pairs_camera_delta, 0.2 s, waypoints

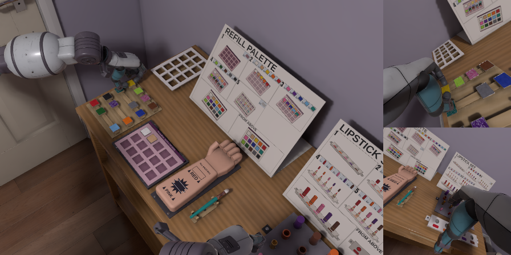R 79 303 897, 0 59 81, 83 -45 33, 119, tips 21 -14 152, 30 130 154, 6 130 155. L -224 -162 1440, 0 60 80, -79 49 -37, 10, tips 24 -35 133, 26 -78 136, 9 -54 89. Camera 1083, 0 -59 -81

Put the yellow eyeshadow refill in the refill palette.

R: position x=+0 y=+0 z=+0 | L: position x=+3 y=+0 z=-12 rotation rx=+0.4 ry=+0.2 rz=-0.2 grip=-10 thumb thumb_x=+0 thumb_y=-3 thumb_z=-1 index index_x=+1 index_y=+4 index_z=-1 middle middle_x=+0 middle_y=+0 middle_z=-4
